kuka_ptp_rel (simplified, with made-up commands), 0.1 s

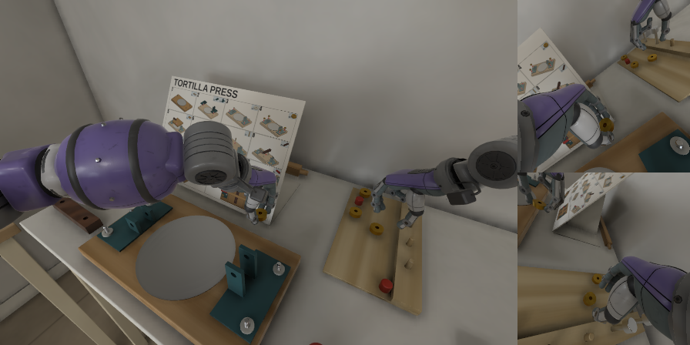R joints 133 46 -121 90 104 -33 -4, 597 -166 69, -1 0 -100, 74 67 0, 39, tips 15 20 124, 23 73 125, 6 74 125, -9 40 66. L joints 104 49 -81 118 53 -69 53, 521 108 80, 0 0 -100, -95 33 0, 23, tips 15 -26 124, 23 -65 125, 6 -64 125, -10 -43 56. Torso joints 409. Base. Camera 179 22 445, 78 20 -59, 25 -97 0

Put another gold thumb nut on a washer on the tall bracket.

R: PTP_REL {A1 -0.02, A2 -0.02, A3 -0.06, A4 -0.01, A5 -0.13, A6 0.22, A7 0.23}
R: GRIP(43.9)
L: PTP_REL {A1 0.02, A2 3.95, A3 0.07, A4 -0.45, A5 2.30, A6 2.58, A7 -3.85}
L: GRIP(8.2)
